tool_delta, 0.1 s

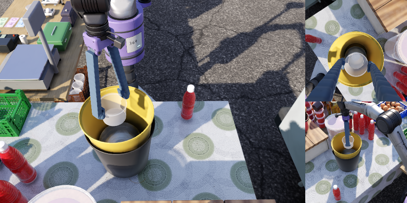R -157 686 600, -1 100 -1, -63 -1 -78, 103. Camera 1086, 0 75 66, 100 0 0

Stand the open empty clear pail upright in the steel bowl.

R501498555501501494499
